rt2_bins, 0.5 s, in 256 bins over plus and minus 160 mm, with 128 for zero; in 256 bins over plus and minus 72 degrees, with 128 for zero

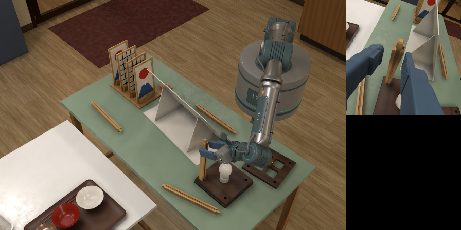R 659 -75 254, -33 -77 -54, -92 39 1, 37. Base. Camera 1639 243 1467, -63 -31 -71, -43 90 -1

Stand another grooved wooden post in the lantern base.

0 149 149 142 135 103 115 151 128 128 128
